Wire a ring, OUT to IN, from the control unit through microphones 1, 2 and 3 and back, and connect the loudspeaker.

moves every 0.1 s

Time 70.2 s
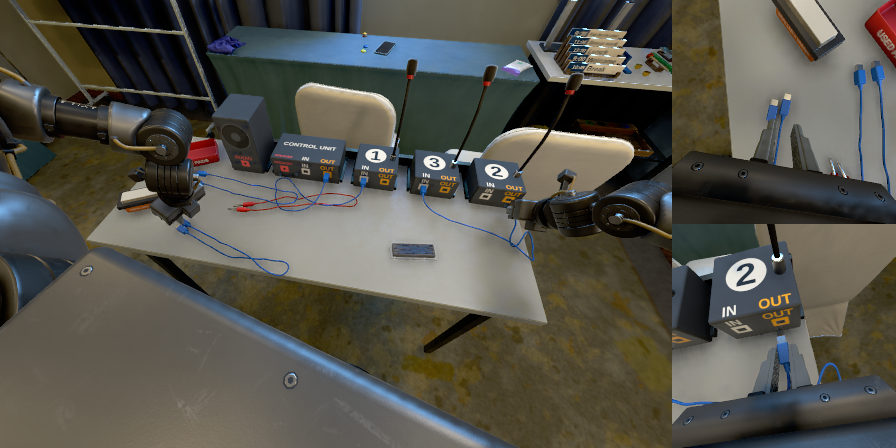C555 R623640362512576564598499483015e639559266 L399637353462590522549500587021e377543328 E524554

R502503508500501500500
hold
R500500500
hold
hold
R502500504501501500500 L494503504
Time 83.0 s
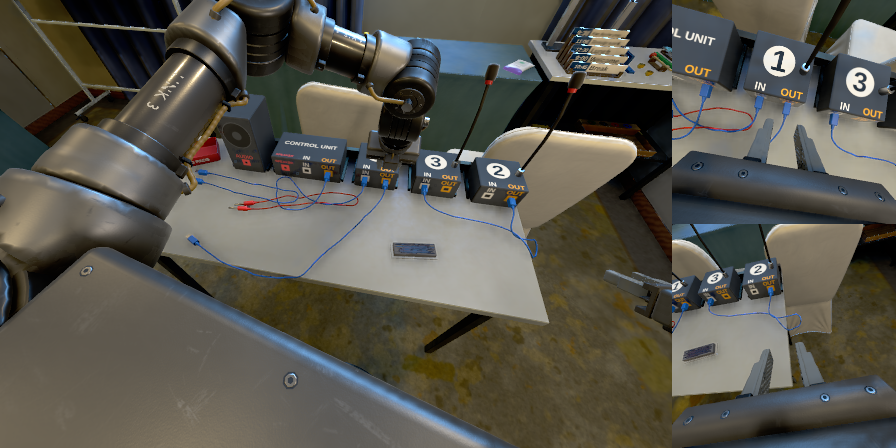C555 R626606297507567574600500490033e656548194 L534615378508590543598500482030e473527348 E524554

R498499499 L497498499 B473499537
R496497498 B465498549
B457498558
R499499500 L498500499 B451497564
R500500499 B448497570
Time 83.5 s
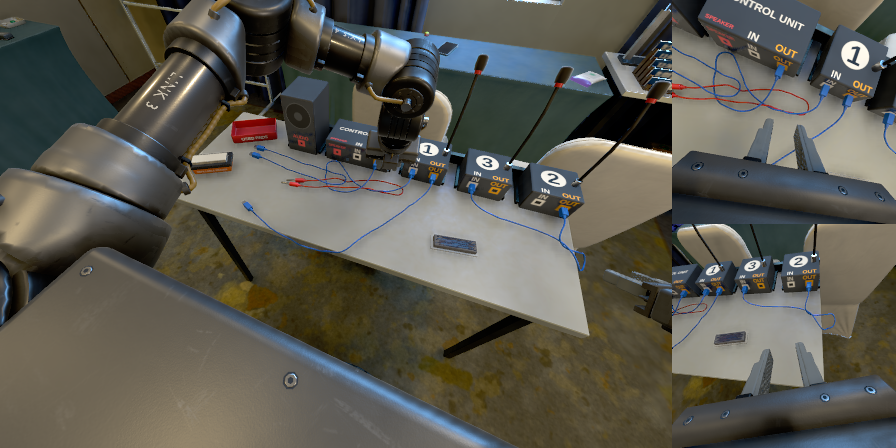C555 R626606297507567574600500490033e657548194 L533615378508590543598500482030e473527348 E524554

B446496573
R499499500 B445496573
L499499500 B447496570
R501500500 B450497565
B456497558
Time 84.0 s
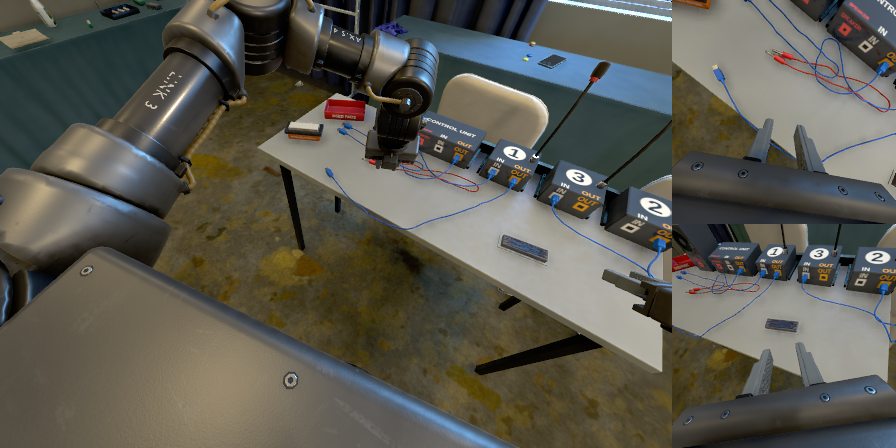C555 R626605298507567574600500490033e657548195 L533615378508590543598500482030e473527348 E524554

L502500500 B463498549
L502501501 B471499539
R501501500 B480499526
R502501500 L503501501 B490499514
R503501500 L503501501 B500499504
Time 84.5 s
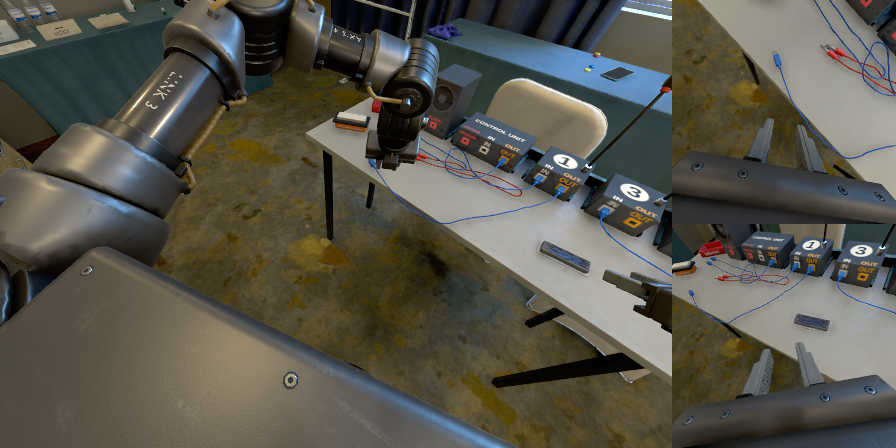C555 R626605297507567574600500490033e657548195 L534614378508590544598500482030e474527349 E524554

B511499501
B522500503
B533500505
B542500506
B550500506
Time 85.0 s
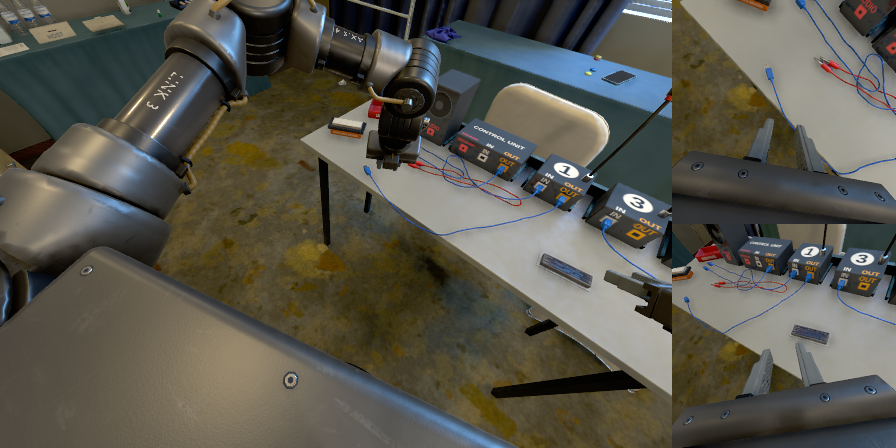C555 R626605297507567574600500490033e658548198 L534614378508590544598500482030e475528351 E524554

B556500506
B561500505
B565500505
B567500505
B566501505
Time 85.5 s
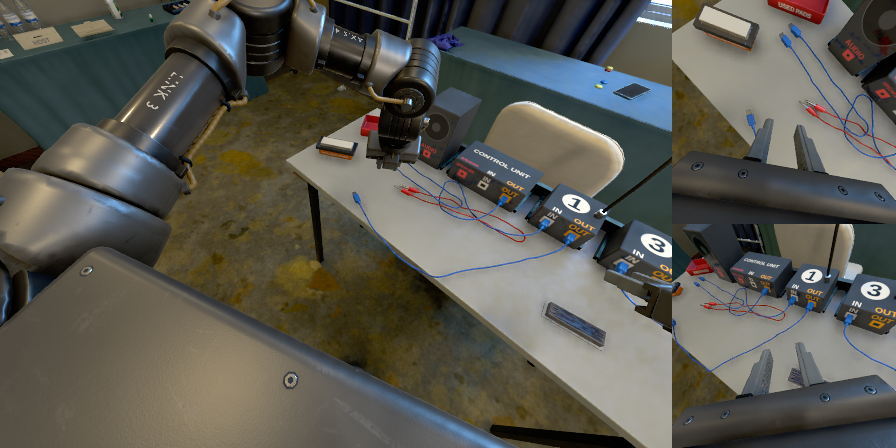C555 R626605297507567574600500490033e658548198 L534614378508590543598500482030e475527352 E524554

B563501505
B559501503
B553500502
R499499498 B547500502
B539500503
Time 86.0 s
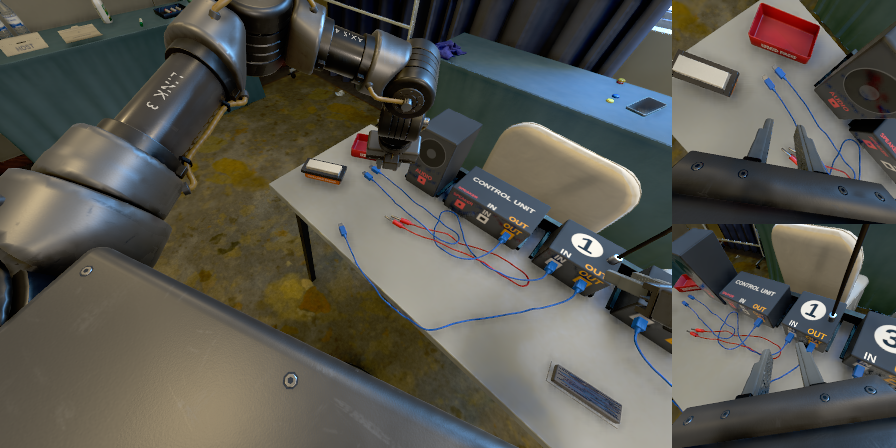C555 R626606297507567574600500490033e656548194 L534615378508590543598500482030e473527348 E524554

B529500503
B518500501
L499498497 B508500500
hold
hold
